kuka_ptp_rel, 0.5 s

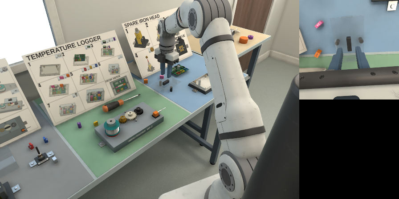R joints 7 42 77 0 61 -120, 695 -74 86, 0 0 -100, -92 -40 0, 29. Torso joints 412. Camera -158 328 644, 75 -28 -60, -36 -93 -1

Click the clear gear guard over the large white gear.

PTP_REL {A1 -0.01, A2 1.17, A3 1.31, A4 -0.01, A5 -2.44, A6 0.03}
